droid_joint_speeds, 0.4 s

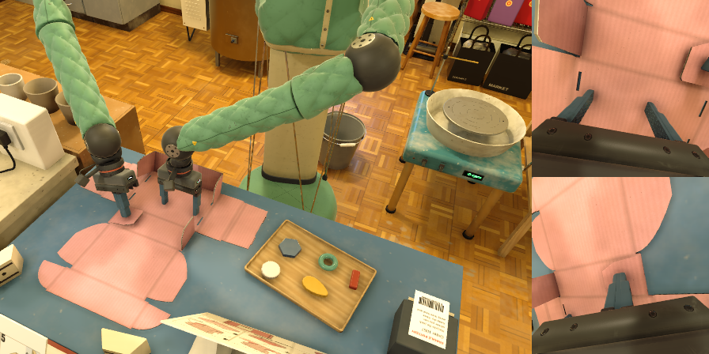R joints 69 70 -101 104 70 -37 58, 714 -452 23, 35 23 -91, -24 -91 -33, 0. L joints 85 -9 -122 81 79 -57 82, 660 -313 16, 16 -4 -99, -26 -96 0, 90. Torso joints 796. Camera 1379 -35 888, -71 -4 -71, -11 99 5

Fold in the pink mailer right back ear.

[0.40, -0.02, -0.09, -0.05, 0.49, -0.89, -1.71, 0.68, 0.00, 0.00, 0.00, 0.01, -0.01, 0.00, 0.01, 0.18, 0.001]
